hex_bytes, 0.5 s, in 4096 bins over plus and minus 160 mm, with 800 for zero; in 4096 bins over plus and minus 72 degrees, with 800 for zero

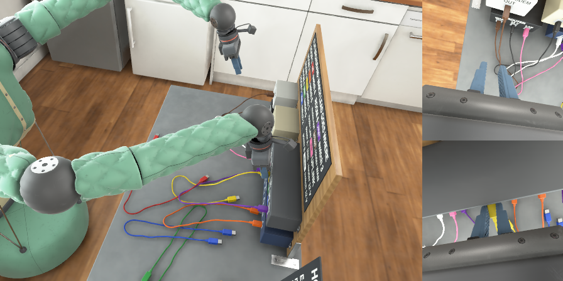R 227 763 607, 29 96 -5, -16 0 -99, 14. L 161 689 1041, 39 92 -7, -17 0 -99, 22. Camera 902, 6 72 69, 100 -8 0

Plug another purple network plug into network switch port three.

7E77FA7E17FF7FA805BC98077FE806800800800CCE
